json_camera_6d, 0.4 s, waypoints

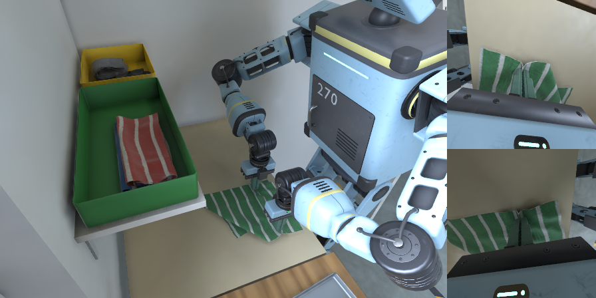R 117 137 1002, -4 77 64, 94 -20 29, 2. L 179 249 870, -4 77 64, -93 20 -31, 2. Base. Camera 1553, 1 -76 -65
{"right": {"position": [0.117, 0.137, 1.002], "rotation": [-0.352, -0.609, 0.710, 0.935, -0.198, 0.294], "gripper": 0.002}, "left": {"position": [0.179, 0.249, 0.870], "rotation": [0.365, 0.607, -0.706, -0.930, 0.205, -0.305], "gripper": 0.002}, "base": [0.000, 0.000, 0.000]}

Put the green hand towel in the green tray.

{"right": {"position": [0.042, 0.045, 0.898], "rotation": [-0.355, -0.609, 0.709, 0.874, 0.054, 0.483], "gripper": 0.000}, "left": {"position": [0.118, 0.161, 0.766], "rotation": [0.365, 0.606, -0.707, -0.875, -0.036, -0.483], "gripper": 0.000}, "base": [0.000, 0.000, 0.000]}
